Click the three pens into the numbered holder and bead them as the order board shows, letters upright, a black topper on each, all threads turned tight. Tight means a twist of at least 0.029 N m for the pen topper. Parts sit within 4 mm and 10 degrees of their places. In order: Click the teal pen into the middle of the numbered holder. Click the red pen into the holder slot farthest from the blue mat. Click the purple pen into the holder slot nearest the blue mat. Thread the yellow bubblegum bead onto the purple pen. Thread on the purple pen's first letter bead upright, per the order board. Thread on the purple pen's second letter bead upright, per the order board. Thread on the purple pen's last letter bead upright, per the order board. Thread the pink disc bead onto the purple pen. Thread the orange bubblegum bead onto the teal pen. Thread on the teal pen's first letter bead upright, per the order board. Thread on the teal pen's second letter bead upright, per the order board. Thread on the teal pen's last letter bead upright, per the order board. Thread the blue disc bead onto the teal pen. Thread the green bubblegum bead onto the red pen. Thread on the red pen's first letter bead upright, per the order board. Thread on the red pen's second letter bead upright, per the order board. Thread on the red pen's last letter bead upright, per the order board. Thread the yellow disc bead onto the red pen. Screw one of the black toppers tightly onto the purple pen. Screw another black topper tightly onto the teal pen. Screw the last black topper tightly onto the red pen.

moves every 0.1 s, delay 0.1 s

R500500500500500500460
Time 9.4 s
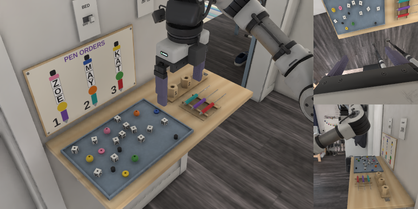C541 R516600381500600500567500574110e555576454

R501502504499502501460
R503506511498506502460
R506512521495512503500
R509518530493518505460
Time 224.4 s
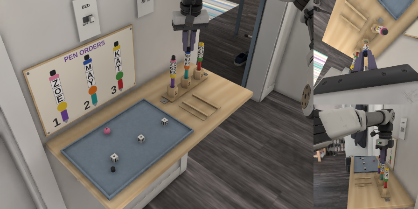C541 R528628474500600500400500500012e618580473

R500502500500558500500e500500500
R500502500500558500500
R500502500500554500500e501491496
R500502501500534500500e500499500
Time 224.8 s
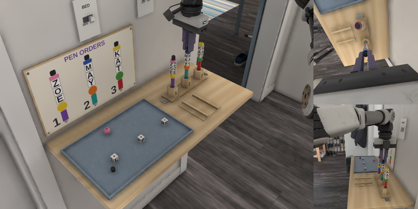C541 R529628474500600501436499577012e618577472

R500502501500512500500
hold
hold
R500502500500500500510
R500502500500500500509
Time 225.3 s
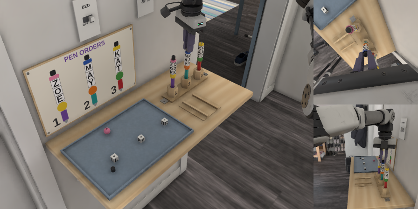C541 R529628474500600501453499588012e618577472

hold
hold
R499500500500495500500
R499499500500475500500
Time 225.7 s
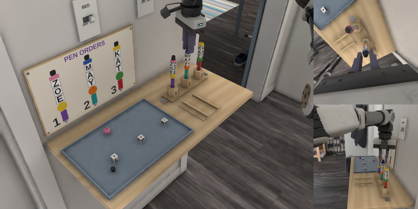C541 R529628474500600501452499588021e618577472

R500499500500453500500
R500499500500444500500
R500499500500442500500e496519507
R500499500500442500500
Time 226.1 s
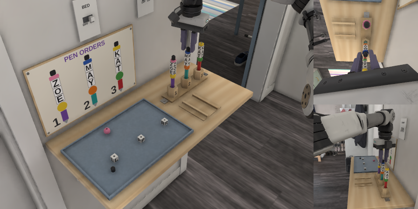C541 R528628474500600500407500538021e618582474

R500499500500442500500
R500499500500442500500e499503501
R500500500500442500500
R500500500500442500500e500497499
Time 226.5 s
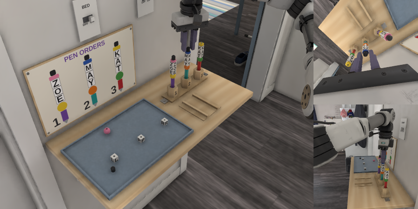C541 R528627475500600500412500453021e616588476

R500501500500441500500e502497499
R501500500500441500500e501499500
R500500500500442500500e501499500
R500500500500442500500
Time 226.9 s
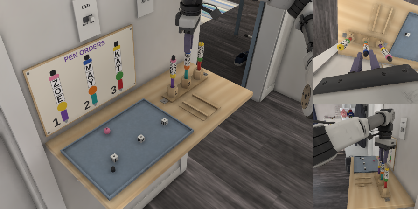C541 R529627474500600500481500402021e616588476

R500500500500442500500e500501500
R500500500500442500500e501501500
R500500500500442500500e501497499
R500500500500442500500e501498499
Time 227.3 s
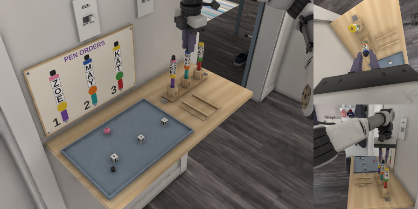C541 R529627474500600501563500423021e616588476

R500500500500442500500
R500500500499442500500e500500500
R500500500499442500500
R500500500500441500500e501496499
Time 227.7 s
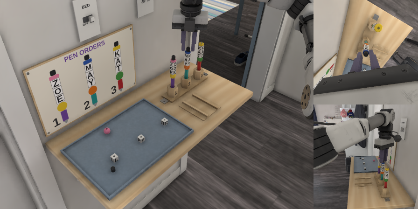C541 R529627475500600500600500499021e616588476

R500501500500441500500e500497499
R500500500500442500500e499503501
R500500500500446500488e501497499
R500500500500466500500
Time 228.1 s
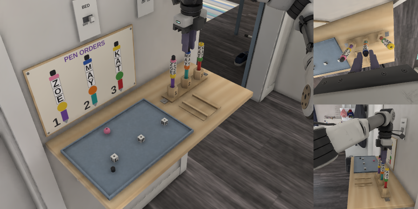C541 R528627474500600500564500577021e616589476

R500499500500488500500
hold
hold
hold
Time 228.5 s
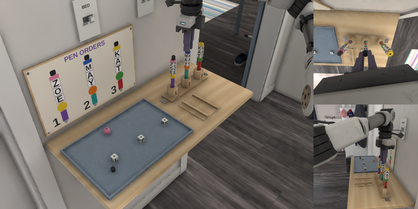C541 R528627474500600500548500588012e617587476

R500501500500504500500
R500502500500524500496
R500503500500546500500
R500503500500557500500
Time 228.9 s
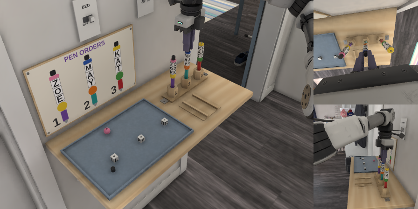C541 R528627474500600500568500574012e617586475

R500503500500559500490e504480492
R500503500500559500500e502490496
R500503500500559500500e501496498
R500503500500559500500e500502501
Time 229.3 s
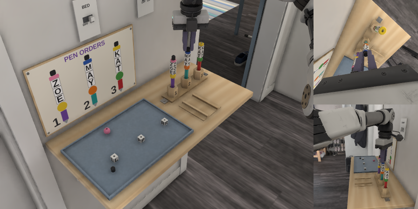C541 R528627474500600501600500495012e618580473

R500503500500559500500e501501500
R500503500500559500500e500503501
R500503500499559500500e501501500
R500503500499558500500e501499500
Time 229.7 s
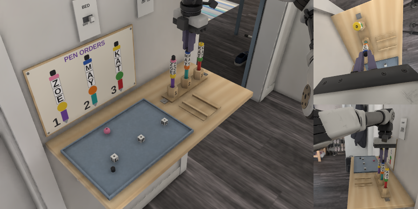C541 R529627474500600501559501420012e618580473

R500503500500558500500e500500500
R500503500500559500500e500500500
R500503500500559500500e500502501
R499503500500559500500e500502501
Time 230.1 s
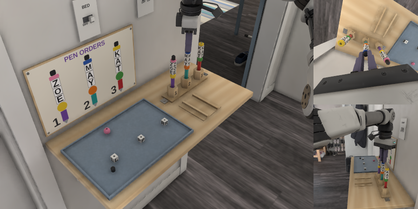C541 R529627474500600501476501403012e618579472

R499503500500559500500e499502501
R500503500500559500500e500502501
R500503500500559500500e500502501
R500503500500559500500e500503501
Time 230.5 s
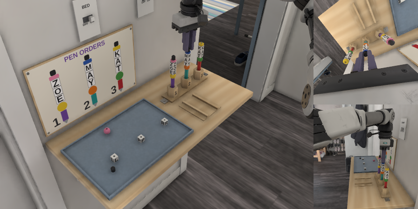C541 R529627474500600501410500456012e618579473

R499503500500559500500e500503501
R500503501500559500500
R500503501500560500500e500500500
R500503500499560500500
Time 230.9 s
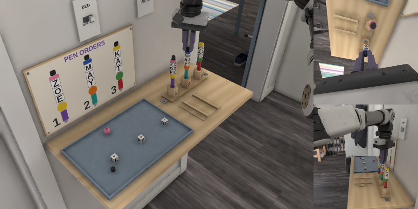C541 R529627474500600501409500541012e618578472

R500503500499555500500
R500503500500535500500e501491496
R500503501500514500500
R500503501
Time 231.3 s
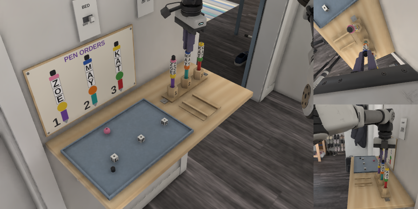C541 R528627474500600501450499587012e618575471

hold
R500503500500501500517
hold
hold
R500502500500500500500
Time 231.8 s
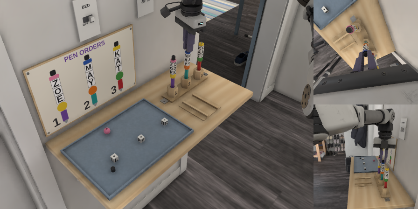C541 R528628474500600501452499588018e618576471

hold
hold
hold
R499490499500499500500
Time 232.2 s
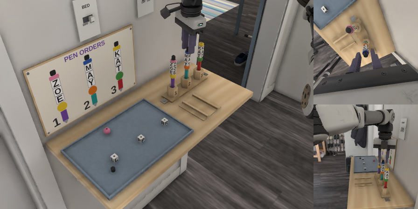C541 R528628474500600501452499587029e618576471

R497481496500496500500
R491481485500486500500
R485486473500474500500
R477493461500463500500
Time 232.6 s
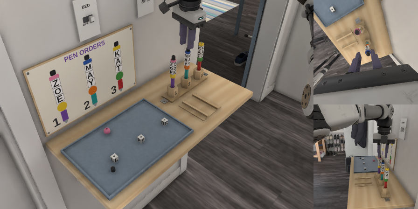C541 R526621470500600501439499579029e616574470

R472499452500454500500
R469504447500448500500e457514506
R467508445500446500500e451516504
R467512444500445500500e448517500
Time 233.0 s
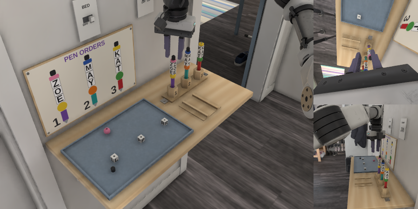C541 R513621449500600501402500520029e602577472

R468516444500444500500
R469520446500444500500
R469524447499445500500
R470527447499445500500
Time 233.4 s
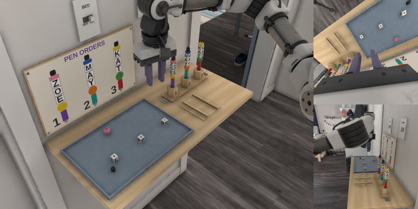C541 R499629424500600501420501439029e578584470

R470528448499445501500
R470528448500445501500
R470528448500445501500
R471527450500447500500
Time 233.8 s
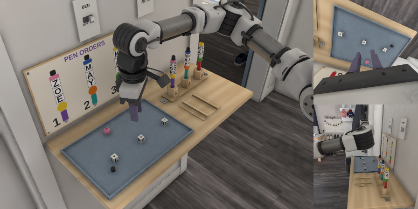C541 R486641401500600501492501400029e556593461

R472525454499450500500
R476521461499458501500
R481517469500467501500
R487512479500477501500e485512484
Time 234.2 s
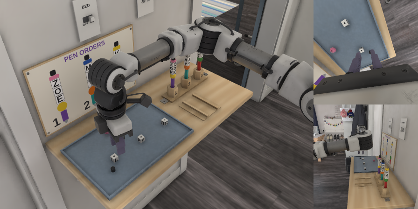C541 R475652382500600500558500418029e539601447

R492508487499485501500
R496503494499493501500
R499501499500498500500
hold
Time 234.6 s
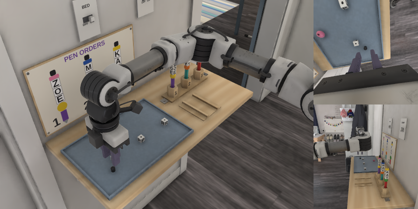C541 R472654377500600500573500431029e534604442

R500500500
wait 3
R500506500
R500514500
R500520500
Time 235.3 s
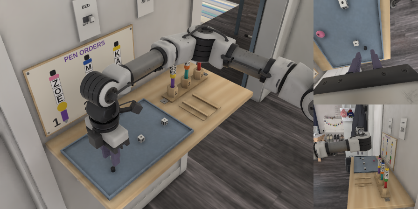C541 R472655377500600500573500431029e534605442

R500521500
R500518500
R500513500
R500507500
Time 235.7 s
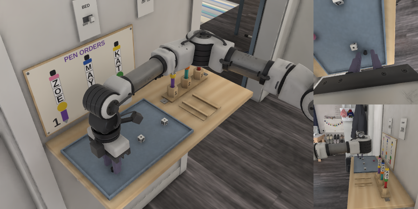C541 R472664377500600500573500431029e534609442

hold
hold
R500500500500500500480
hold
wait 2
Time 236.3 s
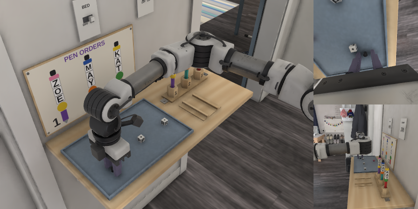C541 R472666377500600500573500431029e534610442

hold
hold
hold
hold
R501490501
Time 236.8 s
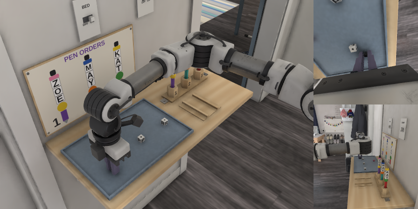C541 R472666377500600500573500431012e534610442

R503480504500499500500
R510475515500494500500
R519474526500488500500
R528476538500482500500
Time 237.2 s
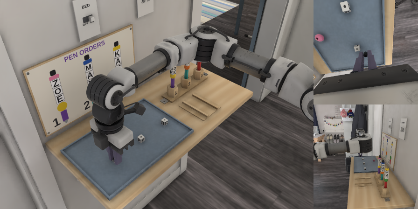C541 R475657381500600500577501436012e536606445

R534479546500478500500
R537481550500477499500
R537481550500477499500
R537481549500477499500e552486530
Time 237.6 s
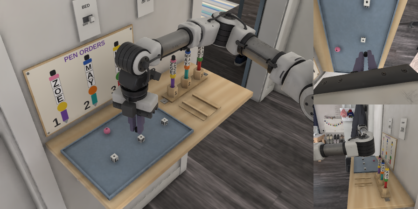C541 R490648401499600500593501464012e552602461

R537481549500477499500e554485526
R537480550500476499500e557481521
R537481550500476499500e558483517
R537481550500477499500e559482512
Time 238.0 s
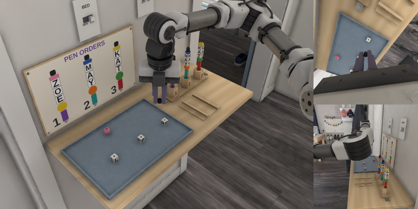C541 R506639423499600500600501498012e576596473

R537481550500477499500e558487508
R537480550501477500500e558486503
R536481550501477500500e554488499
R535482551500477499500e550487495
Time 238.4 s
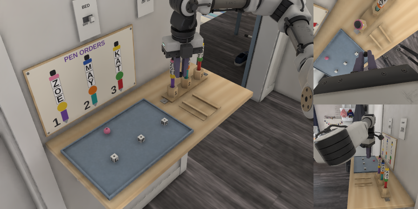C541 R522631445499600500594501533012e602590477

R532484553500476499500e544492494
R528487556500476500500e537491492
R524490557500477500500e529497494
R519493553501479500500e517505498
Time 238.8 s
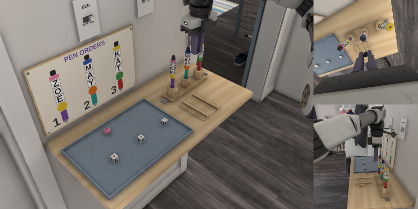C541 R536624469500600500577500564012e622586475

R514497546501482500500e509507500
R509499534501487499500
R504500522501491500500e501498499
R501500510e501495498
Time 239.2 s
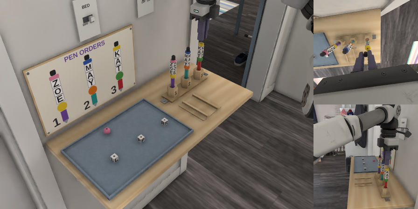C541 R541623486500600500560500580012e627588474

R500500503
hold
hold
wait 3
R500505499
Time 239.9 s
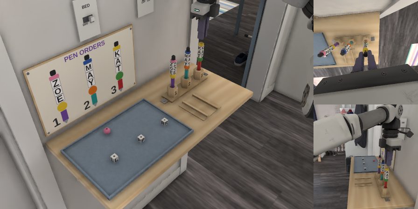C541 R542623488500600501558500581012e628587474

R500511499500501500500
R500512500
R500510500500504500500
R500507500500524500500
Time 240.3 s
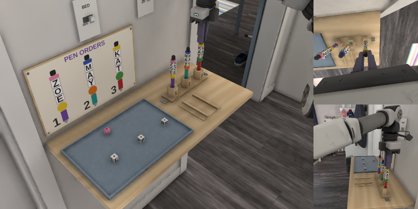C541 R542627488500600501559500580012e628589474

R500503500500547500500
R500503500499557500500
R499503500499558500500
R499503500500558500500
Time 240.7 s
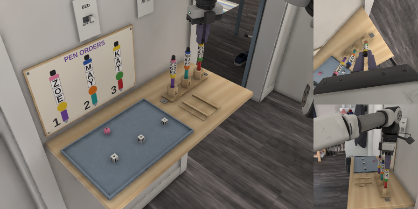C541 R542627488500600501597500525012e629585473

R500503500500559500500
R500503500500559500500e501495498
R500503501500559500500
R499503501500559500500e500502501
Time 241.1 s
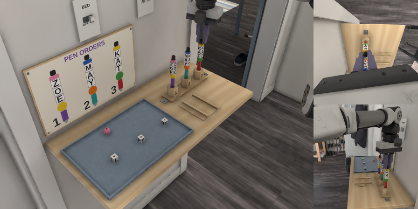C541 R541627488500600501581500442012e629580470

R499503500500559500500
R500503500500558500500e500504502
R500503500500558500500
R500503501500559500500e500505502
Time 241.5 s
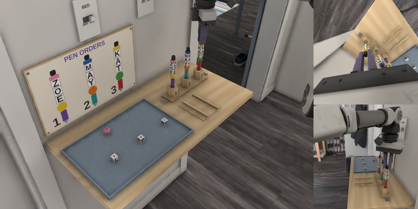C541 R541627488500600501507501400012e629579470

R500503501500559500500
R500503500500559500500e501503501
R500503500500559500500e501501500
R500503500500558500500e501504501
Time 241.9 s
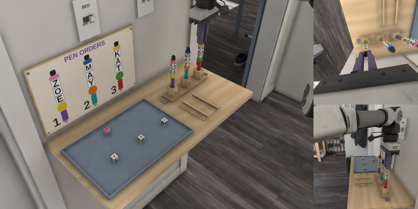C541 R541627488500600501427500431012e629579470

R500503500500558500500e500502501
R500503500500559500500e500500500
R501503500500559500500e500500500
R500503500500559500500e500502501
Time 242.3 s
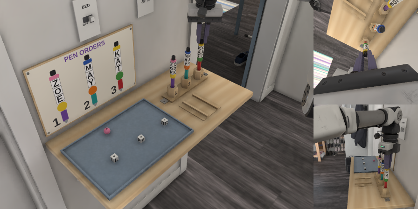C541 R542627488500600501403500523012e629579470

R500503500500559500500e500502501
R500503500499558500500
R500503500499554500500
R500503500500535500500
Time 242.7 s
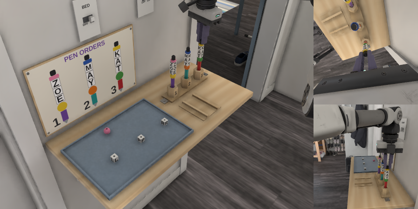C541 R542627488500600500445500584012e629578470

R500503500500513500500
hold
hold
R500503500500500500510
R500503500500500500509
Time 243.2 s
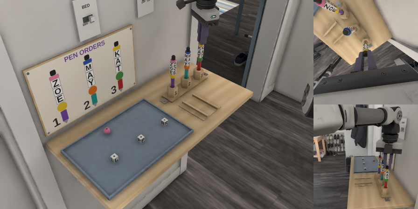C541 R542627488500600501464499593012e630575468

hold
hold
hold
hold
R500499500500487500500
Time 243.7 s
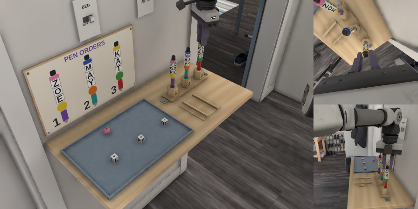C541 R542628488500600501464499593021e630575468

R500499500500464500500e499515507
R500499500500448500500
R499499501500443500500
R499499500500443500500
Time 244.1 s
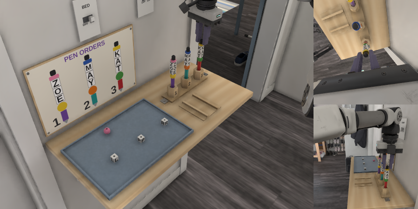C541 R542628488500600500426500567021e630580471

R500499500500443500500
R500499500501442500500
R500499500501442500500
R500501500500443500500e499502501
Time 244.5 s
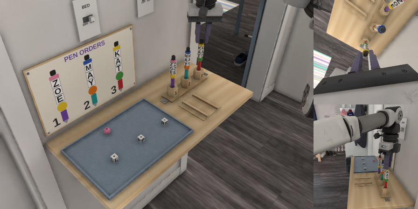C541 R542627488500600500401500486021e629587473

R500501500500443499500
R500500500500443500500e500497499
R500500499500442500500e501498499
R501499500500442500500e499503501
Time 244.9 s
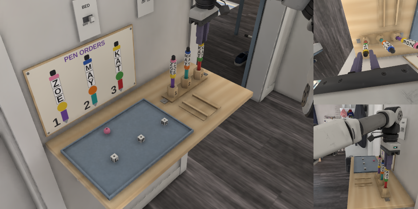C541 R541627488500600500446500416021e628588474

R500500500500443500500e500500500
R500501500500443500500
R500500500500443500500e501498499
R500500500500443500500e500497499
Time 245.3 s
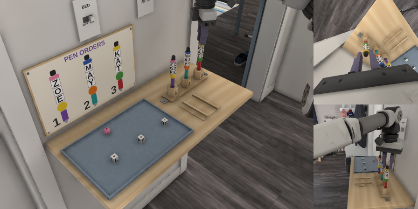C541 R542627488500600501530501405021e628589474

R500500500500442500500e500503501
R500500500499442500500e501497499
R500500500500443500500
R500499500500443500500e500500500
